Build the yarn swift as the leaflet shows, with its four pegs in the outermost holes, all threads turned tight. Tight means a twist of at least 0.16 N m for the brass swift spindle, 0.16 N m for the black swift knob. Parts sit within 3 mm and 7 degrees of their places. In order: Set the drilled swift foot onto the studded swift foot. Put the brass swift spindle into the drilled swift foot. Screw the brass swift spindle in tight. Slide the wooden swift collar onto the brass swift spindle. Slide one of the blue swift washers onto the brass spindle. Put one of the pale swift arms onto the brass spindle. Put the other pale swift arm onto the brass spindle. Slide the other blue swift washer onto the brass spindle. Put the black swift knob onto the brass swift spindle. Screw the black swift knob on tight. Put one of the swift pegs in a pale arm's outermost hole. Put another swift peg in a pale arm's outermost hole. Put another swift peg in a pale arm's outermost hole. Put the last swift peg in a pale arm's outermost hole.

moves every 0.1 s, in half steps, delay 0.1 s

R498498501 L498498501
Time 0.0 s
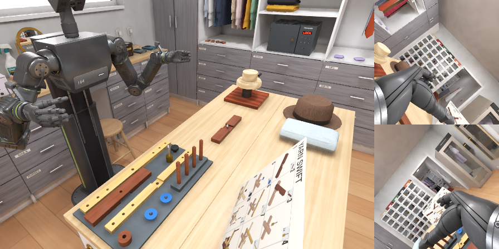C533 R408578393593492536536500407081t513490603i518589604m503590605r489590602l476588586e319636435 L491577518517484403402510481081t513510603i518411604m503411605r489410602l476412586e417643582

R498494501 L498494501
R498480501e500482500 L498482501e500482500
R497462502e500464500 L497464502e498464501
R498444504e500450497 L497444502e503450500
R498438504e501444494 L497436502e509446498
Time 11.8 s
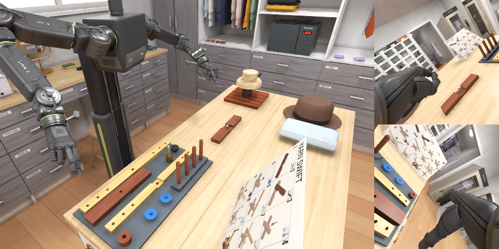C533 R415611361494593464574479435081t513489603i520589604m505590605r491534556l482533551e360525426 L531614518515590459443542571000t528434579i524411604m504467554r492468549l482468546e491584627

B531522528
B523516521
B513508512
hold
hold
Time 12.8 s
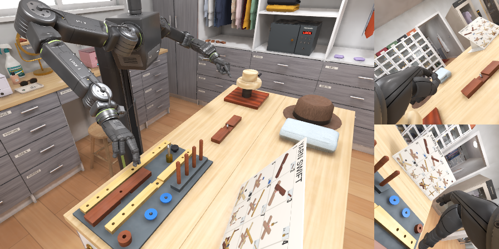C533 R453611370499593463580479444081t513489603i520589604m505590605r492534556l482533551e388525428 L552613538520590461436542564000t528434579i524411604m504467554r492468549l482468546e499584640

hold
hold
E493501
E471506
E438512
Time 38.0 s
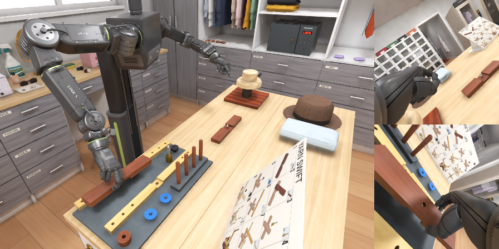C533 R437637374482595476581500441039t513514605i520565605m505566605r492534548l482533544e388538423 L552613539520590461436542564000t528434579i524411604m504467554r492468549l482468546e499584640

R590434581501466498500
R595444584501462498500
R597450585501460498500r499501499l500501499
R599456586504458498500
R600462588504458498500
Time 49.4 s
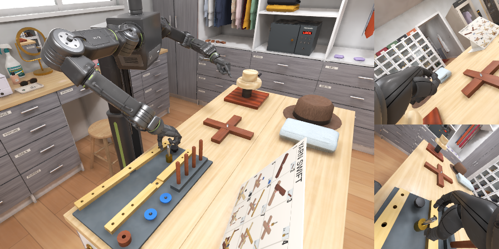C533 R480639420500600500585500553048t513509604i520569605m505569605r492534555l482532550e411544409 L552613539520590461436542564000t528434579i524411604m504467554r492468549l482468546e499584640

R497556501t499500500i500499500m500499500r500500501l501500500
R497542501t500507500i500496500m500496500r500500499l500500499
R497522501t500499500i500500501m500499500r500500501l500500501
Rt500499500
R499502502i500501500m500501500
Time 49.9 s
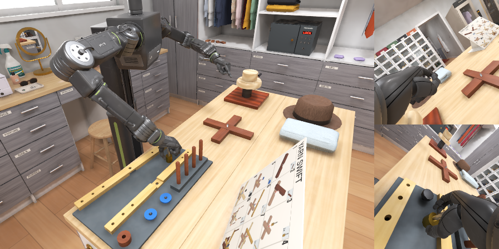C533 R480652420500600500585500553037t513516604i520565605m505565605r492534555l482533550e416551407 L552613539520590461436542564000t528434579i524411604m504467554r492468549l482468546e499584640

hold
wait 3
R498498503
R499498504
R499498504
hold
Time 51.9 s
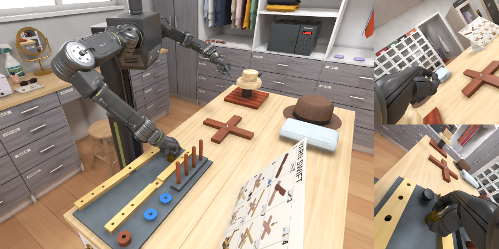C533 R480652420500600500585500553022t513524603i520558604m505559604r492534553l482533548e416551407 L552613539520590461436542564000t528434579i524411604m504467554r492468549l482468546e499584640

R499492502m500491498r500500498l500500498 L497506493
R499480502t501515496r500500498 L497522479498496499500
R504466508498498499500r500500498l500500498 L496542462498494499500
R513454516498496499500 L495558446498492499500
R533446534496488495500r500500498l500501498 L494568436499490497500
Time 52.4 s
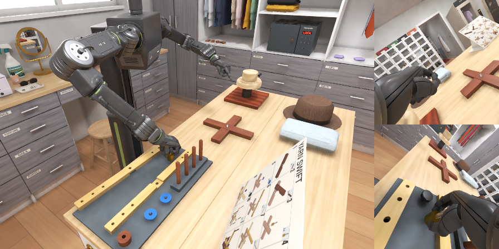C533 R481650420500600500585500553021t513523604i520557604m505558604r492534550l482534545e415549408 L552617535521590461435543563000t528434579i524411604m504467554r492468549l482468546e499588637

R555446555493478493500 L495574432498490496500
R573452572490468489500 L496576430498488496500
R584462579489462488500 L496576430498490496500
R589472583492458487500t501516495r500501499l500501499 L494576429498490496500
R593480585494456491500 L494574429498490496500
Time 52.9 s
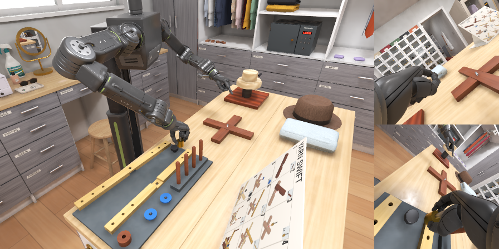C533 R491641429504600495576500565021t513523604i520557604m505558604r492534548l482535543e419549407 L552631522525589461432544558000t528434579i524411604m504467554r492468549l482468546e497606621

R595484589497454493500 L495574432497488498500
R597486590498454496500 L494576436497490498500e467550416
R599490589498454496500r499501499 L495574449499492497500
R598492591498454496500 L495570468
R597496590498454496500 L498560484
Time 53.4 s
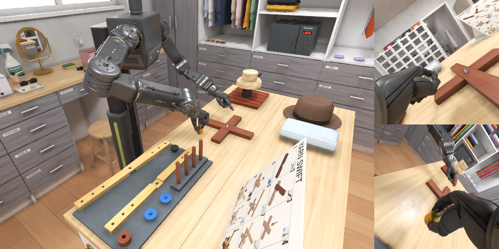C533 R514637449512599495548499588021t513523604i520557605m505558604r492535547l482535543e438563406 L551649506529588462428547552000t528434579i524411604m504467554r492468549l482468546e489618603

R597498590498456499500 L498550496498498499500
R594502586499456504500 L497540501
R590504581500458512500 L498530503
R588508577501462517500 L499522502500500500500
R585512575501470520500 L499518502
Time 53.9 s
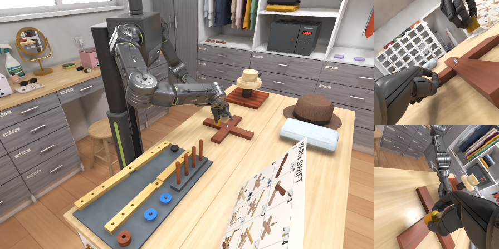C533 R535638467510599498516500599021t513523604i520557605m505558604r491536547l482536542e465577415 L551660504531587462428547550000t528434579i524411604m504467554r492468549l482468546e485622597

R571518566499478516500 L498516503i500498498
R552524548499488509500 Li500499498
R529522529 Li500501499
Li500502499
R503504502 Li499503499
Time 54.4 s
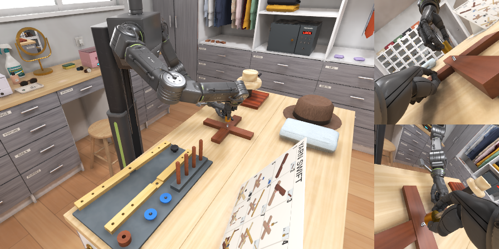C533 R549642479500600499500501600021t513523604i520557605m505558604r491536547l482536542e485582431 L551662504531587461428548550000t528434579i525405602m504467554r492468549l482468546e483622597

Li499505499
R499498502500500500500 Li499504499
hold
Li499505501
R497498501
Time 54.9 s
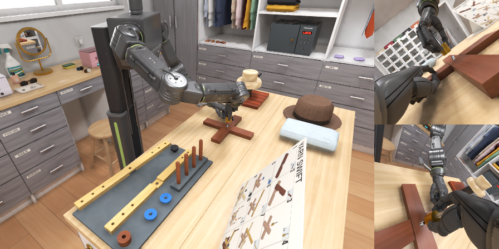C533 R550643480500600499500501600021t513523604i520557605m505558604r491536547l482536542e486583432 L551663504531587462428548550000t528434579i525404598m504467554r492468549l482468546e483623596

Li499506503
L499500502
Li498507504
hold
Li498507504
Li499508504
hold
R497500498504500498500
R493508488508500496500e489502491
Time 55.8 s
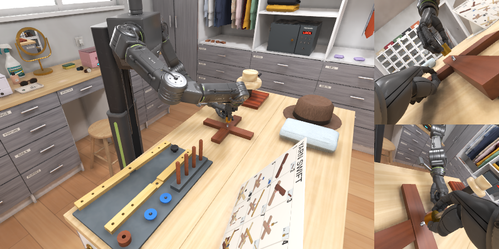C533 R550643480500600499500501600021t513523604i520557605m505558604r491536547l482536542e486583432 L551662504531587461428548550000t528434579i524405600m504467554r492468549l482468546e483622596

R491512485509500494500 Li499508504
R492514487
R495510497 Li498510504
R499506502 Li498511504
R501504503 Li498511504
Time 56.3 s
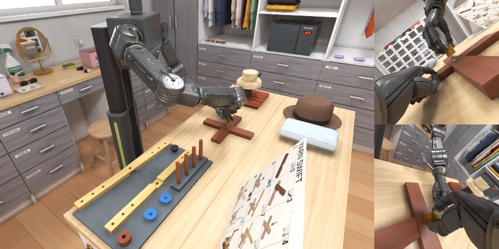C533 R549646478503600504500496600021t513523604i520557605m505558604r491536547l482536542e483584430 L551662504531587461428548550000t528434579i524405601m504467554r492468549l482468546e483623596

R501502503 Li499511504
R501502503 Li498512504
hold
R499502502 Li498512503
R499502502
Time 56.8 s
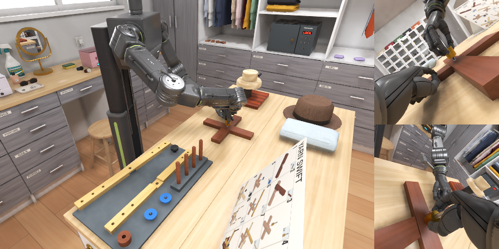C533 R549647478503600504500496600021t513523604i520557605m505558604r491536547l482536542e484584431 L551662504531587461428548550000t528434579i524406602m504467554r492468549l482468546e483623596

R499502502
hold
R497500501
Li499512504
hold
hold
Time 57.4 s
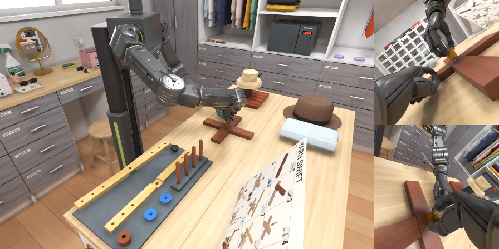C533 R549648478503600504500496600021t513523604i520557605m505558604r491536547l482536542e484585431 L551662504531587461428548550000t528434579i524406601m504467554r492468549l482468546e483623596

R499500502 Li498513504
R499504502
R499506502
Li498514504
R499502502t500516495i500493499r500501500
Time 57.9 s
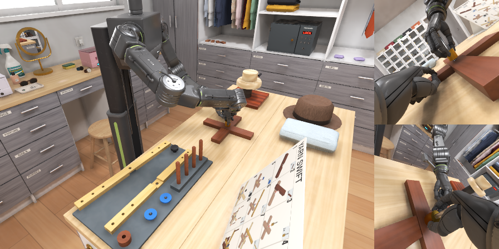C533 R549648478503600504500496600021t513523604i520557605m505558604r491536547l482536542e484585431 L551662504531587461428548550000t528434579i524407602m504467554r492468549l482468546e483623596

R499502502500502500500
R499500502500516500500
R499500502499536502500
R499498502498570503500 Li498514503
R498498503498598503500 Li498515503
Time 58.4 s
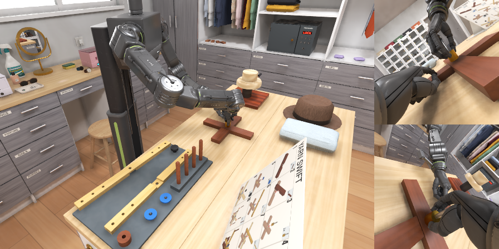C533 R549649478503600503513497599021t512523604i521556605m506558605r491536547l482536542e482585430 L551662504531587461428548550000t528434579i524407602m504467554r492468549l482468546e483623596

R496498502498614503500
R497498505499618502500e455504470
R497498505502620501500t503515495i498493498m499490497 Li498515504
R498498506502622501500
R501498503502624501500 Li498516504
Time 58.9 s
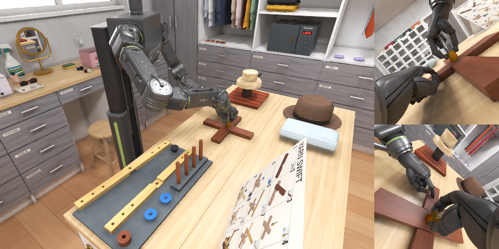C533 R549649479500600499582500557021t511524603i521556605m505559605r491536547l482536542e473585423 L551662503531587461428548550000t528434579i524408601m504467554r492468549l482468546e483623596

R501498503500626500500
R502498501500628500500e512562558
R502498504498624499500e533548567 Li497516504
R502498508498602499500e573478538
R500498507497574501500e601412514
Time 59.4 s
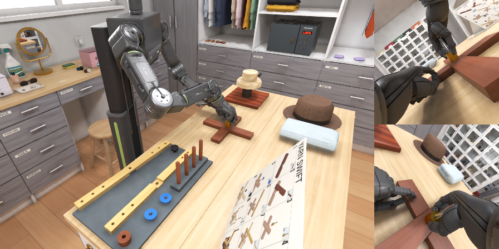C533 R549649479500600501595501469021t512524604i520556605m505558605r491536547l482536542e472598432 L551662503531587461428549550000t528434579i524408602m504467554r492468549l482468546e483623596

R499498502497554501500t505516495m500491497e613372507 Li498516504
R499498497498546503500e602374519
R499498497498544503500e588390534
R498498499498546503500e578406549
R500500500498568503500e584402579 Li498515504
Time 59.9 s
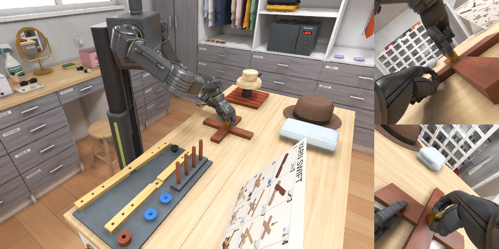C533 R549649480501600501576500434021t512524604i520556605m505558605r491536547l482536542e492577436 L551662503532586461428549550000t528434579i524408602m504467554r492468549l482468546e483623596

R501500498498594503500e588400610
R502498497496614502500e579414628
R502498497496622502500e557440624 Li498514504
R501498498497620501500e538466609
R501498498499608502500e526486591
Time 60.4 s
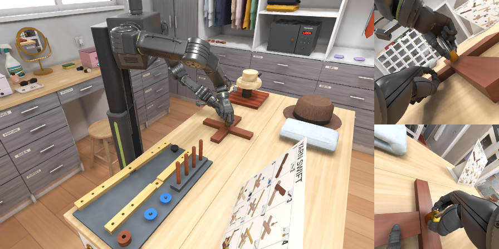C533 R550649479500600500513500401021t514524604i520557605m505557604r491536547l482536542e508559456 L551662504531586461428549550000t528434579i525408602m504467554r492468549l482468546e483622596

R501498498500574500500
R502498501500538500500
R500498500t501516495
hold
hold
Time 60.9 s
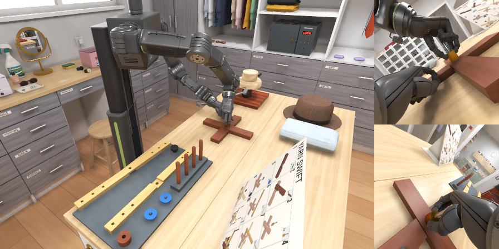C533 R550649479500600500471500404021t514524604i520556605m505557604r491536547l482536542e511557467 L551662504531586461428549550000t528434579i524408602m504467554r492468549l482468546e483623596

R500500500500484500500t500509498i499496499m500496499e503490507
R498500499500462500500t500501500i500499500m500499500
R497500498500426500500t500499500i500501500m500501500e497470479
R497500498499396502500t500499500i500502500m500502500e486486441
R497500498499378502500t500499500i500503500m500503500e477492418
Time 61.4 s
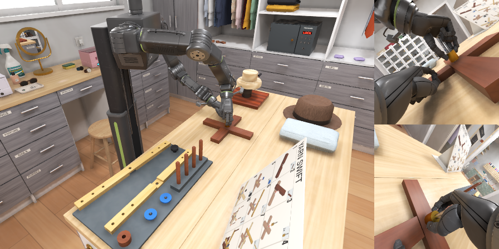C533 R550649479500600500499500400024t515521604i520557605m505558605r491536547l482536542e511554467 L551662504531586461428549550000t528434579i524408602m504467554r492468549l482468546e483622596

R498500499500370500500t499498500i500503500m500503500e471500406
R498498499503368499500t499495500i500504500m500504500r500500501l500499501e458508393
R496500499503368499500t498494499i500504500r500498505l501498503e440526377
R497498501501368498500t498495500m501502501r500499504l500498503e424540371
R497498498501368498500t499498500r500498506l501499505e413550378
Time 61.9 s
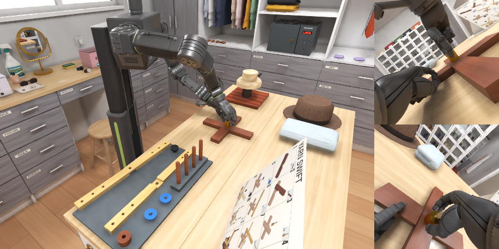C533 R550649479499600500581501442035t514516604i520562605m505563605r491535549l482534544e504554447 L551662504531586461428549550000t528434579i524408602m504467554r492468549l482468546e483623596

R498498496501368498500l500499504e413538395
R499498494501370498500r500499504l500500503e431516423 Li498514503
R501498496502376497500e459496456
R501498498502390497500l501500501e490472486
R504496498502426497500l501500501
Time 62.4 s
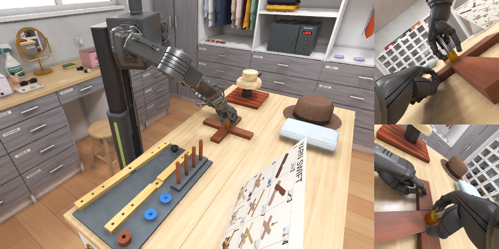C533 R549650479498600499594502533036t513514604i520563605m506564605r491534555l482533549e490560427 L551662503531587461428549550000t528434579i524408602m504467554r492468549l482468546e483623596

hold
hold
hold
Li498513504
hold
hold
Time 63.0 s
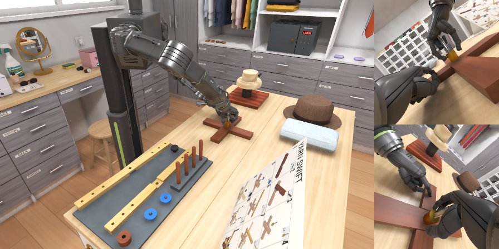C533 R549649478500600500584500555036t513514604i520563605m506564605r491534555l482533550e490555427 L551662504531587461428549550000t528434579i524408602m504467554r492468549l482468546e483622596

Rt500505500i500495500m500494500
Rt500511500i500489500m500489500
Rt500504500i500499500m500498499
Rt500510498i499496499m499496498r500500498l500500499 Li498513503
Rt501514496i499494498m499495497l500500498
Rt501518495i499491498m499492497r500500497
